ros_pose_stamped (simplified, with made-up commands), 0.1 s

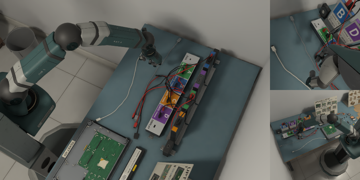R 551 -332 113, -10 51 -85, 30 -80 -51, 18, tips 17 24 106, 17 70 108, 7 44 74. Base. Camera -134 -765 1431, 35 28 -89, 49 -87 -7
pose: {position: {x: 0.5507, y: -0.3324, z: 0.1134}, orientation: {x: -0.949, y: -0.163, z: 0.008, w: 0.269}}
gripper: {position: 0.0180}
thumb: {thumb_x: 0.0167, thumb_y: 0.0240, thumb_z: 0.1065}
index: {index_x: 0.0169, index_y: 0.0702, index_z: 0.1078}
middle: {middle_x: 0.0066, middle_y: 0.0437, middle_z: 0.0745}
base: {forward: 0.0000, left: 0.0000, turn_left: 0.000}

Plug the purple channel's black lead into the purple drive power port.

pose: {position: {x: 0.5580, y: -0.3563, z: 0.0966}, orientation: {x: -0.931, y: -0.221, z: 0.052, w: 0.286}}
gripper: {position: 0.0181}
thumb: {thumb_x: 0.0168, thumb_y: 0.0242, thumb_z: 0.1068}
index: {index_x: 0.0170, index_y: 0.0699, index_z: 0.1081}
middle: {middle_x: 0.0066, middle_y: 0.0437, middle_z: 0.0746}
